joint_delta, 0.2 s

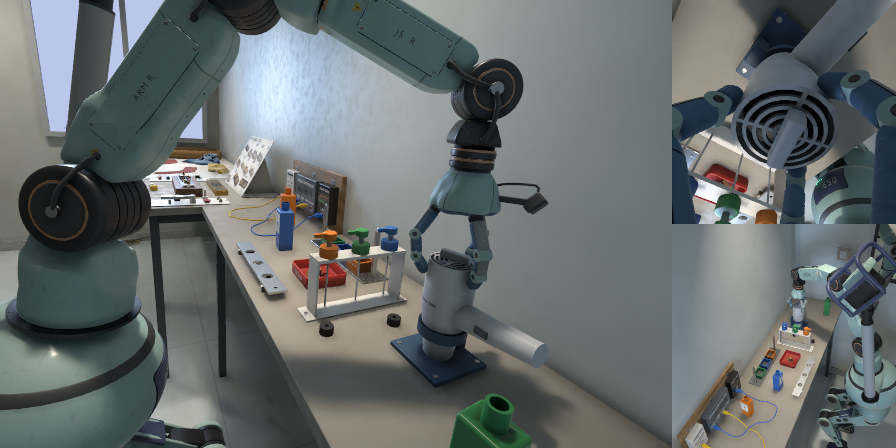R joints 29 19 86 6 65 138, 445 -247 158, 0 -1 -100, -98 -18 0, 69, tips 0 -42 146, 42 11 146, -28 31 145. Torso joints 167. Base. Camera 61 -588 351, 44 85 -28, 89 -44 8

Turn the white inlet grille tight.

R501501498499502518499t500498500i502501500m499502500
